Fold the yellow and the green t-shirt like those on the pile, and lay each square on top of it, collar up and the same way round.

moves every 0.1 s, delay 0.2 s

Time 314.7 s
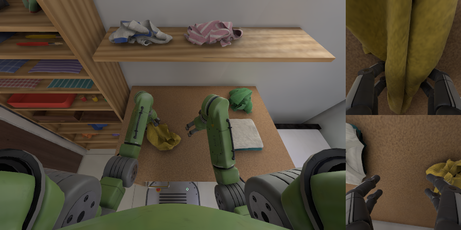C557 R534655329496599514404500471100t518442647i518558647m482557647r482442647e548626251 L464681348500600500420500440035t518526647i518475647m482475647r482525647e453626272 E500557

Lt500489497i500516495m500516495r500484495
Lt500488496i500516494m500515494r500484494
Lt500493498i500508498m500508498r500492498
Lt500493498i500509498m500510497r500489497
Li500507498r500490497
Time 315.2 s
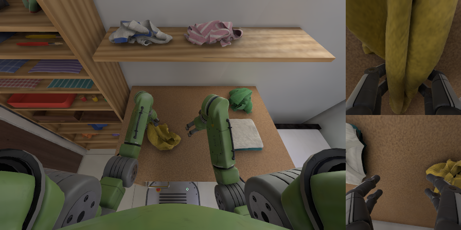C557 R534655329496599514404500471100t518442647i518558647m482557647r482442647e548626251 L464681348500600500420500440004t518512644i518492643m482490643r482509644e453626272 E500557

Lt500488496i500515494m500518493r500482492
Lt500486494i500518491m500521490r500479489
Lt500481491i500524487m500527485r500473485
Lt500480490i500526485m500529484r500471483
Lt500480489m500529483
Lt500480489i500527484r500470482
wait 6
L497497498505503503500
L493494497511505505500
L492492496513506506500
L491491496513506507500m500529483
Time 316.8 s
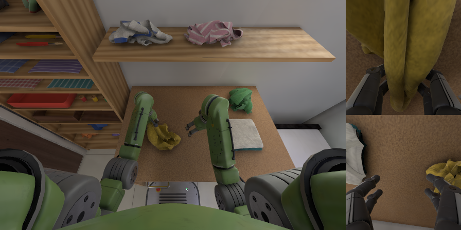C557 R534656329496599514404500471100t518442647i518558647m482557647r482442647e548626251 L463680347497600507418501443002t518511644i518493643m482491644r482509644e453628267 E500557

L492491496514506507500
L492492496514507506500
L491493497513507506500
L491493497513506507500
L492492496513506507500
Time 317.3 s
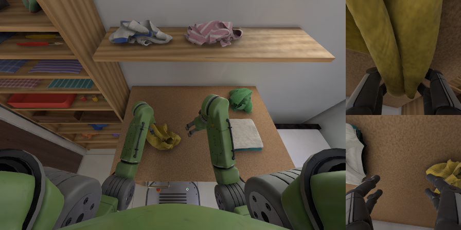C557 R534655329496599514404500471100t518442647i518558647m482557647r482442647e548626251 L458675347488594532411504454002t519511644i518493643m482491644r482509644e450633253 E500557

L492492495514507507500
L491492496514507506500
L491492496514506506500t500480489
L491492496513506506500
L491493496513506507500
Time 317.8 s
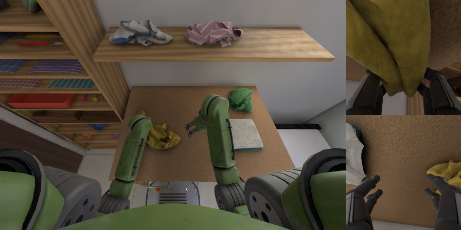C557 R534655329496599514404500471100t518442647i518558647m482557647r482442647e548626251 L453671346482582555406503465002t519511644i518492643m482491644r482509644e447635239 E500557

L491493497514506507500m500530482
L492493497514506506500
L495495497509504504500
hold
hold
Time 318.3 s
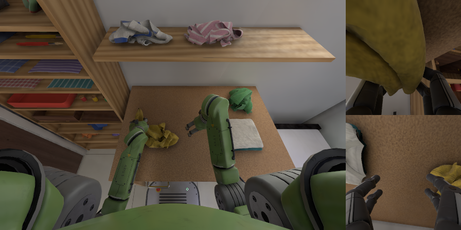C557 R534655329496599514404500471100t518442647i518558647m482557647r482442647e548626251 L449668346481567572403500475002t519511644i518492643m482490644r482509644e444635226 E500557

hold
hold
L501498498
hold
hold
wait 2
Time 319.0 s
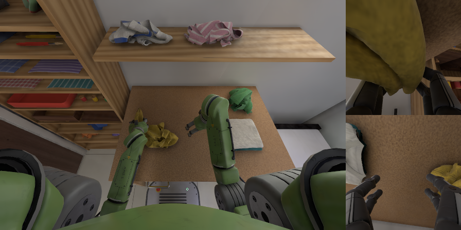C557 R534655329496599514404500471100t518442647i518558647m482557647r482442647e548626251 L449667346481566573403499475002t519511644i518492643m482490644r482508644e444635225 E500557

L501499500 B499500500
L501499501 B497500500
L500499503 B495500500
L500498504 B494500500
L501498506 B493500500
L501499508 B491500500
L501499510 B489500500
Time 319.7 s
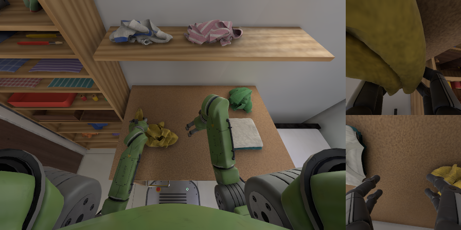C557 R534655329496599514404500471100t518442647i518558647m482557647r482442647e548626251 L449667348481566573403499475002t519511644i518492643m482490644r482508644e445636228 E500557

L501499510 B488500500
L501499511 B487500500
L500499513 B486500500
L500499514 B485500500
L501498514 B484500500
